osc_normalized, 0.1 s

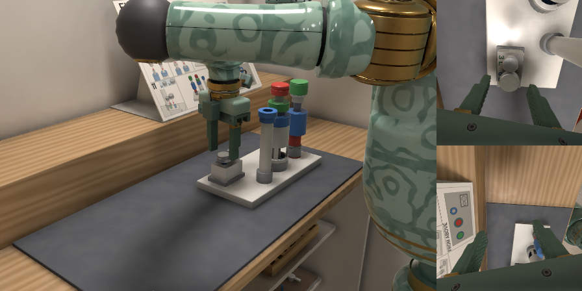R 560 -148 299, -1 0 -100, -88 -47 1, 68. L 416 202 102, 0 -1 -100, -100 -1 0, 55. Base. Camera -264 810 483, 70 -61 -38, -66 -75 1

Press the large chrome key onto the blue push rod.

[0.000, 0.000, 0.000, 0.000, 0.000, 0.000, -0.24, -0.024, 0.060, 0.075, 0.008, 0.009, 0.000, -0.46, 0.000, 0.000, 0.000]
